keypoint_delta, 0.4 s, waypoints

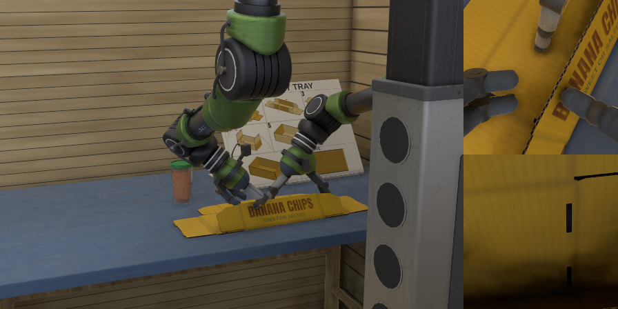R 156 475 1363, 2 100 2, 93 -3 36, 126, tips 0 -88 136, 12 83 141, -12 83 140. L 37 443 1289, 40 79 46, 72 4 -70, 35, tips 0 26 128, 12 -26 131, -12 -26 131. Base. Camera 1263, 0 24 97, 100 1 0

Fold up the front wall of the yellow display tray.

R499516497511505500509492502t500515507i500491504m500491504 L492509512492499508509500490t500498499i500500500m500500500 B500500500
